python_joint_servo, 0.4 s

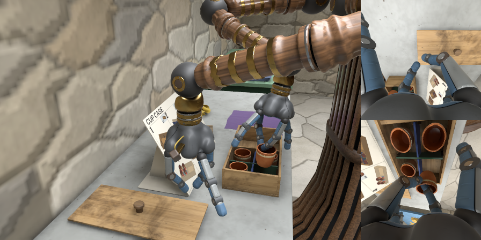R joints -18 88 -113 117 62 -76 19, 305 268 151, 23 14 -96, -55 84 -1, 0, tips 0 -7 179, 116 0 177, -1 10 180, -116 0 177. L joints 87 91 -110 112 82 -71 -118, 515 555 168, 0 0 -100, 81 59 0, 13, tips 0 16 179, 145 0 158, 0 -16 178, -145 0 158. Torso joints 426. Base. Camera 420 1217 624, 16 -91 -38, -99 -16 -3
right.servo_j([-0.316, 1.537, -1.974, 2.037, 1.076, -1.320, 0.329])
right.gripper.move(0.000)
right.move_thumb(0.000, -0.007, 0.179)
right.move_index(0.116, 0.000, 0.177)
right.move_middle(-0.001, 0.010, 0.180)
right.move_ring(-0.116, 0.000, 0.177)
left.servo_j([1.513, 1.580, -1.925, 1.952, 1.439, -1.240, -2.053])
left.gripper.move(0.013)
left.move_thumb(0.000, 0.016, 0.179)
left.move_index(0.145, 0.000, 0.158)
left.move_middle(0.000, -0.016, 0.178)
left.move_ring(-0.145, 0.000, 0.158)
torso.move(0.426)
base.move(0.000, 0.000, 0.000)

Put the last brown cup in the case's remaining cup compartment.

right.servo_j([-0.331, 1.521, -1.974, 2.019, 1.065, -1.316, 0.336])
right.move_thumb(-0.001, 0.017, 0.162)
right.move_middle(0.001, -0.029, 0.149)
right.move_ring(-0.116, 0.000, 0.176)
left.move_thumb(0.000, 0.017, 0.178)
left.move_middle(0.000, -0.016, 0.179)
